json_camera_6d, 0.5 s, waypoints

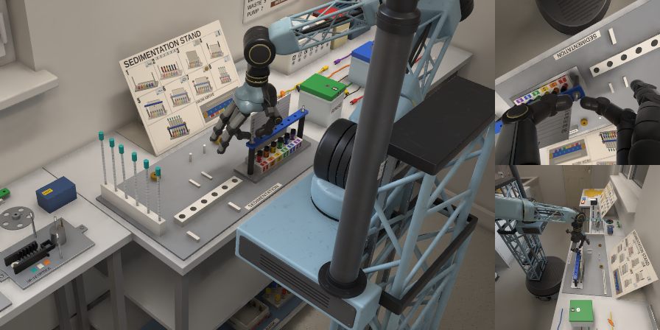R 14 -79 1793, -6 79 61, -94 17 -31, 11, tips 0 -20 158, 30 101 173, 0 14 160, -30 102 174. Camera 1952, 6 -79 -60
{"arm": {"position": [0.014, -0.079, 1.793], "rotation": [0.346, 0.585, -0.734, -0.936, 0.167, -0.309], "gripper": 0.011, "thumb": [0.000, -0.020, 0.158], "index": [0.030, 0.101, 0.173], "middle": [0.000, 0.014, 0.160], "ring": [-0.030, 0.102, 0.174]}}

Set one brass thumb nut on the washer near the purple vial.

{"arm": {"position": [0.014, -0.086, 1.788], "rotation": [0.346, 0.584, -0.734, -0.936, 0.167, -0.309], "gripper": 0.026, "thumb": [0.000, -0.026, 0.158], "index": [0.030, 0.124, 0.158], "middle": [0.000, 0.023, 0.160], "ring": [-0.030, 0.124, 0.158]}}
